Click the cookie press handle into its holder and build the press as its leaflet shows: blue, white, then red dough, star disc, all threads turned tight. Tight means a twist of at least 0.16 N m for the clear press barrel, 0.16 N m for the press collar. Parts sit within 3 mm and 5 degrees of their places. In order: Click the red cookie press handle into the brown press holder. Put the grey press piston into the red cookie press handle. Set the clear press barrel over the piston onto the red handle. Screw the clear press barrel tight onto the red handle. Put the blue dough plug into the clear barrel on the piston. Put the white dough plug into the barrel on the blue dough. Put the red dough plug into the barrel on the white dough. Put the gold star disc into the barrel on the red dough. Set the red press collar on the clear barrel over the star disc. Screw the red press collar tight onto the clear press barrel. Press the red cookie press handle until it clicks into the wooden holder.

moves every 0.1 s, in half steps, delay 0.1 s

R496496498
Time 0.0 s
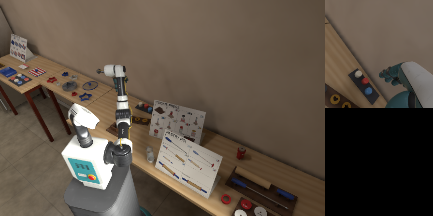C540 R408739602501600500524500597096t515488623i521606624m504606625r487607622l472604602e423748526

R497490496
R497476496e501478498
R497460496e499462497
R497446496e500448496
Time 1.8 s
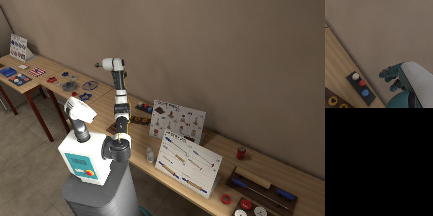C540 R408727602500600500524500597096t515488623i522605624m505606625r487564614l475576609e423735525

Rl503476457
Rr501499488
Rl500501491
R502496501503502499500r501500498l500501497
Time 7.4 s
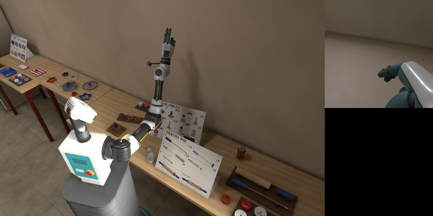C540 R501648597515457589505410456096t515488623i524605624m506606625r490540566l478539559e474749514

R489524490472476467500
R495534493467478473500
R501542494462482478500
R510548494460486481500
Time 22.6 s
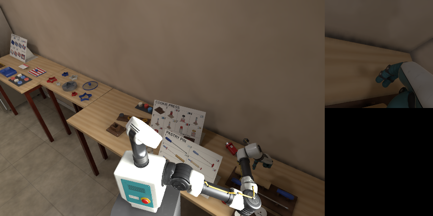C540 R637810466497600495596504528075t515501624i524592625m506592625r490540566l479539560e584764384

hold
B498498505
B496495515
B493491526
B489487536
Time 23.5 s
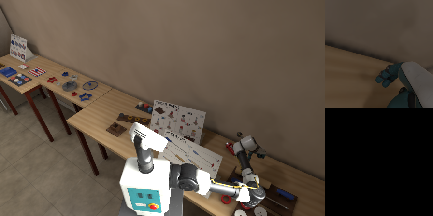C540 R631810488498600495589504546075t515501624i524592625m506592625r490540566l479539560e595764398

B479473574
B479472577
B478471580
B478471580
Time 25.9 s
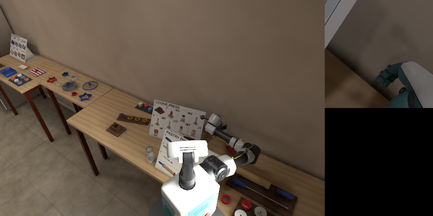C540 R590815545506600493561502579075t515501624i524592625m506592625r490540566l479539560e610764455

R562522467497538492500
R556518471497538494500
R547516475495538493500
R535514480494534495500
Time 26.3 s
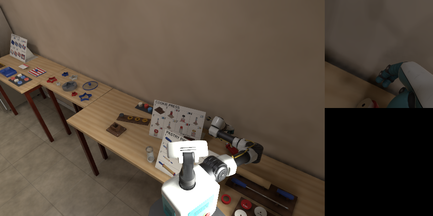C540 R602820539508599488580501559075t515501624i524592625m506592625r490540566l479539560e611764454

R524514485496526495500
R514514491496520495500
R505516494497514496500
R500512496
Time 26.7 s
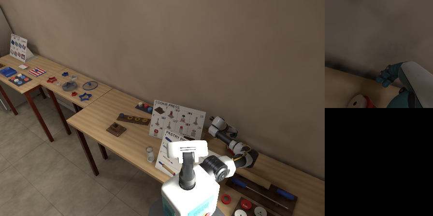C540 R606824537508598484589500546075t515501624i524592625m506592625r490540566l479539560e605774455

hold
hold
hold
R498514495
R502534492498500499500
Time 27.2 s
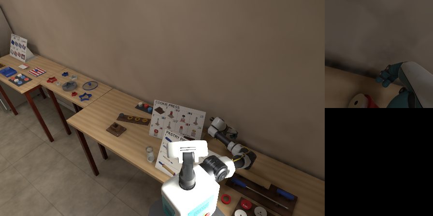C540 R606824537508598484589500546075t515501624i524592625m506592625r490540566l479539560e604776454

R504548488
R504548488
R503542490
R502532492
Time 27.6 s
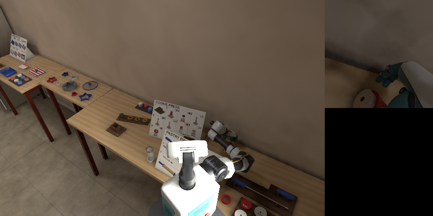C540 R607835535508598483589500546075t515501624i524592625m506592625r490540566l479539560e600782452

R498516495
hold
hold
R498496499t500507500i500495500m500495500
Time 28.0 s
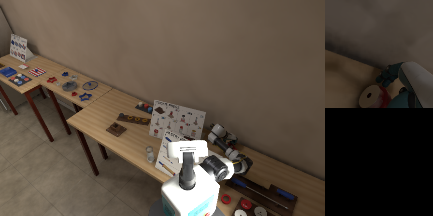C540 R607838534509598483589500546075t515501624i524592625m506592625r490540566l479539560e600783451

hold
Rt500507500m500495500
Rt500506500i500495500m500495500
Rt500505500i500495500m500495500
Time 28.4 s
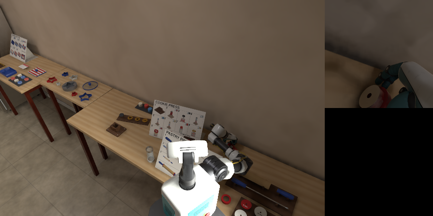C540 R607838534509598483589500546062t515509624i524586625m506586625r490540566l479539560e599783451

Rt500505500m500495500
Rt500504500i500495500m500495500
Rt500499500i500495500m500495500
Rt500499500i500495500m500495500
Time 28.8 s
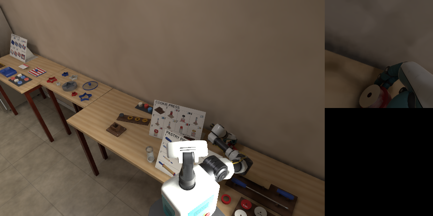C540 R607838534509598483589500546053t515513624i524580626m506580626r490540566l479539560e599783451

Rt500507500i500497500m500497499
Rt502527496i499491499m500491498r500501498l500500498
Rt503542489i498483497m500484495r500500497l501500497
Rt504544486i498479496m500480494r500500497
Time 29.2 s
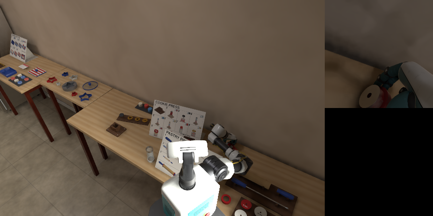C540 R607838534508598483589500546047t515517624i524580626m506577625r490540564l479539558e599784451

Rt504542485i497473494m500479493r500500497l501501497
Rt504542485r500500497
Rr500500497l500500498
Rr500500497l500500498
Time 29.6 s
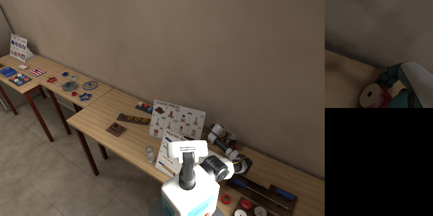C540 R607838534509598483589500546045t515517624i525580626m506577625r490540560l479540555e599784451

hold
R498486499r500501497l500501498
R498470499
R498454499
R499448497t505542484r499501499l500501498
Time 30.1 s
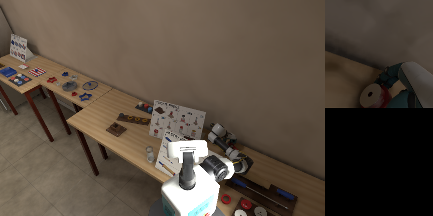C540 R607835534509598484589500546045t515518624i525580626m506577625r490541558l479540553e602780451

R495442502500500500500
R487438507502498501500
R477430517504492502500r500501499
R465420527505488503500
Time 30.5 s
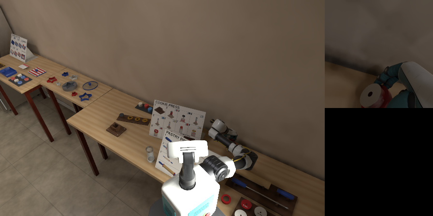C540 R605824536508598485588500547045t515518624i525580626m506577625r490542557l478541551e607771454

R455408535506484505500
R449400537505480507500
R450396539507476508500
R450396539509472509500
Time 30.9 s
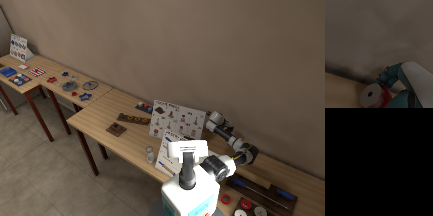C540 R596806543506599490582501557045t515518624i525580626m506577625r490542556l478541551e606765459

R448398538509470509500
R448396538510468512500
R446398537509468514500
R448398538510466512500
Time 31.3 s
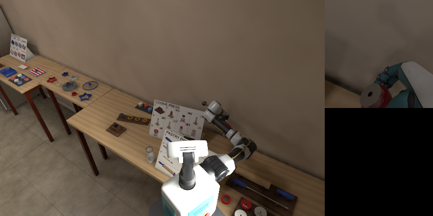C540 R586786552499600497568503574045t515518624i525580626m506577625r490542556l478541551e602762465

R443404540509464514500
R440406541509464514500
R437412542510464515500
R432416543510462515500
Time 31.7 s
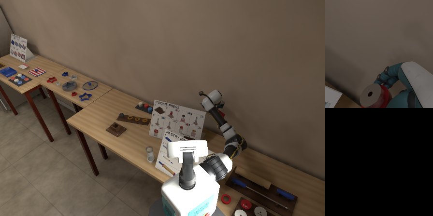C540 R574767561490599501547504588045t515518624i525580626m506577625r490542556l478541551e587764476

R426424547509464514500
R418434549509466514500
R410444552509468514500
R407456553510472512500
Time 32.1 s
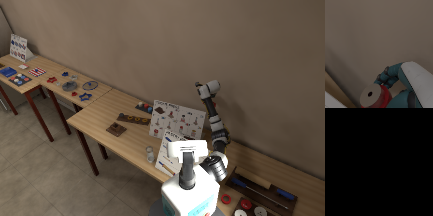C540 R559753571479598503523502597045t515518624i525580626m506577625r490542556l478541551e566758487

R401466554511478510500
R400476554511482508500
R400484554512486507500
R402492553511490506500
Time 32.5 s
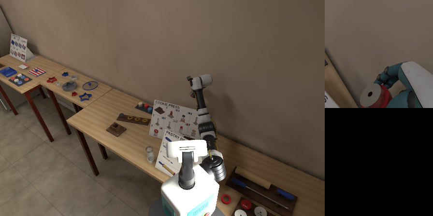C540 R538748583471596505507497600045t515518624i525580626m506577625r490542556l478541551e547748491

R409498549509494505500t506542485m500480494r500501500
R420502544510496503500
R438502533508498502500
R451502524508500502500
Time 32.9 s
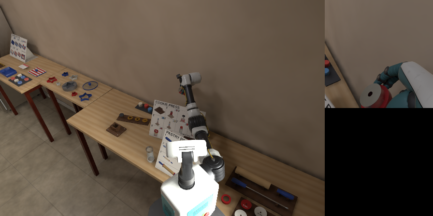C540 R520748594468595508501492600045t516518624i525580626m506577625r490543556l478541551e535735491

R470500514
hold
hold
R501496494
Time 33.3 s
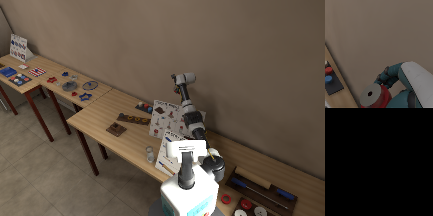C540 R514749597468594510501489599045t516518624i525580626m506576625r490543556l478541551e532730491

hold
hold
hold
hold
B501500500
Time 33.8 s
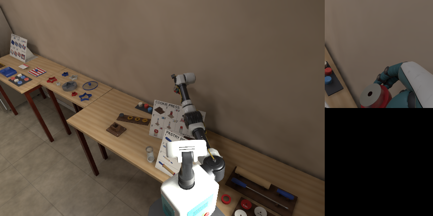C540 R514749598468594511502489599045t516518624i525580626m506576625r490543556l478541551e532730491

B503501501
B507503501
B511505502
B515506503
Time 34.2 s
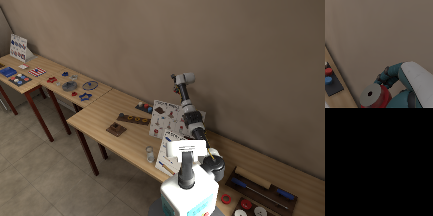C540 R513749598467594511502489599045t516517624i525580626m506576625r490543556l478541551e529730492

B519508504
B522509504
B526510505
B529512506
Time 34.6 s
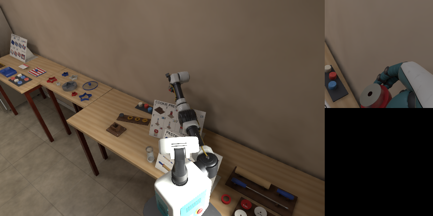C540 R502749604467594510500489599045t516517624i525580626m506576625r490543556l478541551e519730498

B532513506
B534514507
B536515508
B539517508
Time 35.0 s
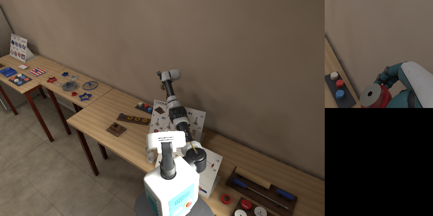C540 R485749612467594510498489599045t516518624i525580626m506576625r490543556l478541551e504730507

B542517508
B543518509
B544518509
B546519509
